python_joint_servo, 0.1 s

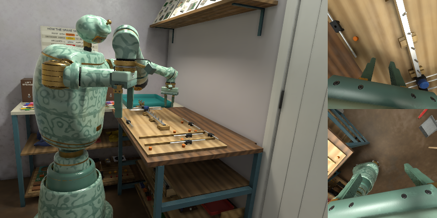R joints 98 -24 60 114 9 161 17, 412 -390 271, 0 0 -100, 0 -100 0, 110. L joints 125 71 -121 102 124 -95 -41, 475 421 124, -1 0 -100, -99 13 1, 36. Torso joints 250. Base. Camera 615 -1061 440, -11 97 -23, 99 13 6
right.servo_j([1.703, -0.426, 1.042, 1.994, 0.160, 2.818, 0.296])
right.gripper.move(0.110)
left.servo_j([2.176, 1.243, -2.118, 1.776, 2.171, -1.665, -0.708])
left.gripper.move(0.036)
torso.move(0.250)
base.move(0.000, 0.000, 0.000)

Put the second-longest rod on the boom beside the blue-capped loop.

right.servo_j([1.699, -0.425, 1.042, 1.994, 0.162, 2.820, 0.297])
left.servo_j([2.129, 1.067, -2.102, 1.622, 2.210, -1.598, -0.567])
torso.move(0.251)
